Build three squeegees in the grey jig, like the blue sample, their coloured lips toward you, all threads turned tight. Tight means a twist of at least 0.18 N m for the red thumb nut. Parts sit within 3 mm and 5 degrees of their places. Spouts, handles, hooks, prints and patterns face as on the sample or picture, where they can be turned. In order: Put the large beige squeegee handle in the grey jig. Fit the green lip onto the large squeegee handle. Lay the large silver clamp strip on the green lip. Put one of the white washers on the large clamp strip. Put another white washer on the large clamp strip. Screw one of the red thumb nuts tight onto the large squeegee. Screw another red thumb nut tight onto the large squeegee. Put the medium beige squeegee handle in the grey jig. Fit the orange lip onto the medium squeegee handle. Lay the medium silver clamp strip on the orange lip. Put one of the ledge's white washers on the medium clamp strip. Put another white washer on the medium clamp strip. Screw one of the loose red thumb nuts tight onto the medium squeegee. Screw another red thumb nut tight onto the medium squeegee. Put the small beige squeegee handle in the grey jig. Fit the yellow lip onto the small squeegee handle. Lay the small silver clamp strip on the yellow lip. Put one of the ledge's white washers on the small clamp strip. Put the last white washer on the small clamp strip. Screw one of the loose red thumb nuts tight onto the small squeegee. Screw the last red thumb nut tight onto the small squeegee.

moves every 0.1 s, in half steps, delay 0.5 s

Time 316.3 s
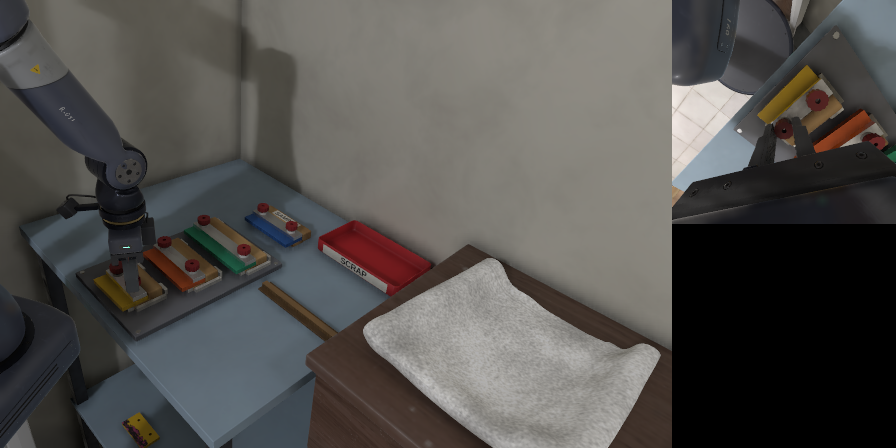C532 R427652427500600500486500599025e401518400

R500504500500614500500
R500504500499612502500
R500504500499614502500
R500504500500612500500
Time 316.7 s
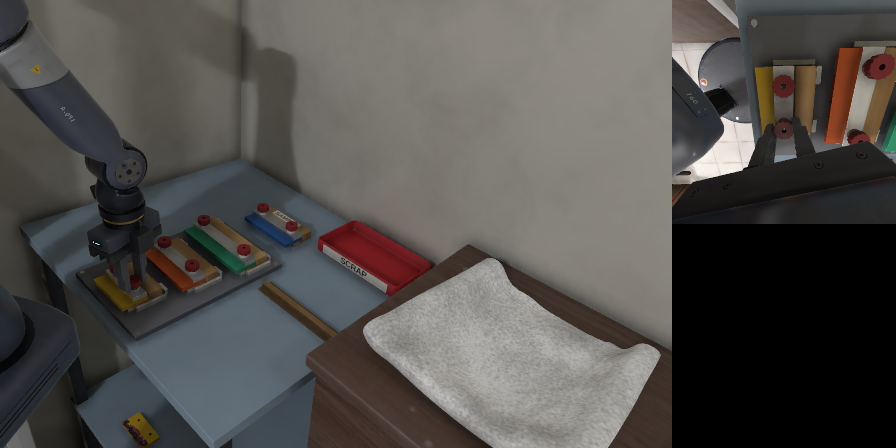C532 R427652427500600501563499578025e401518400

R500504500500612500500
R500504500500614500500
R500504500500612500500
R500504500500612500500
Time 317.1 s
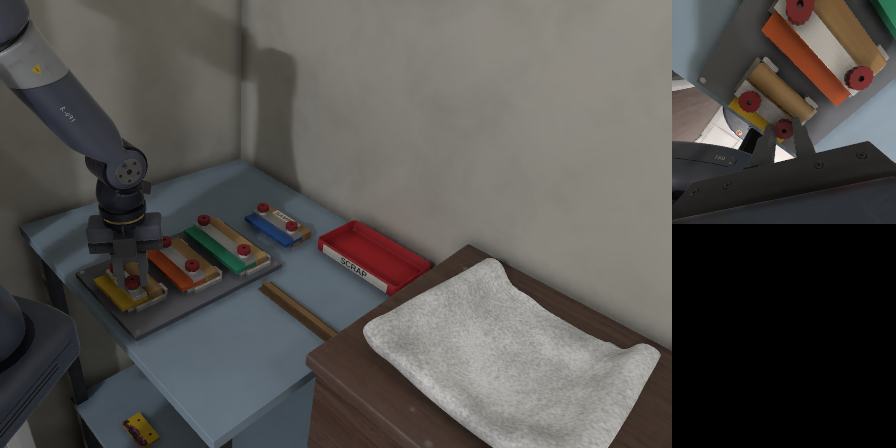C532 R427652427500600500600500505025e401518400

R500504500500614500500
R500502500500612500500
R500502500500614500500
R498502499500614500500
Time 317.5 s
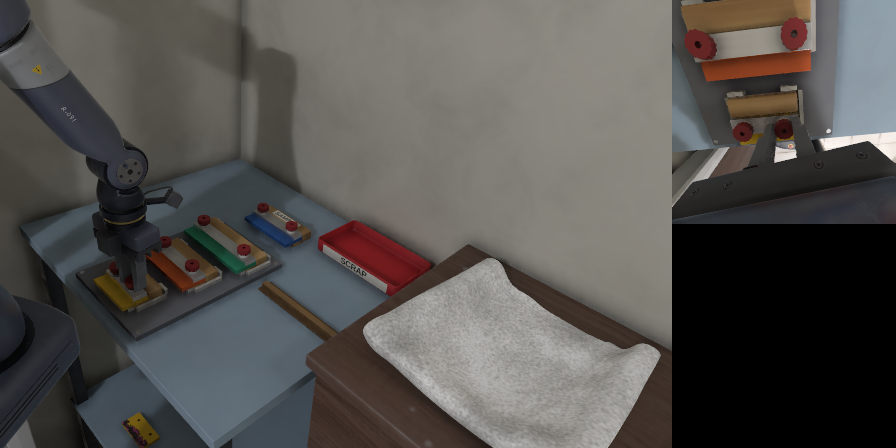C532 R427652427500600500571500430025e401518400

R498502499500612500500
R498502499500612500500
R498502499500614500500
R498502499500614500500
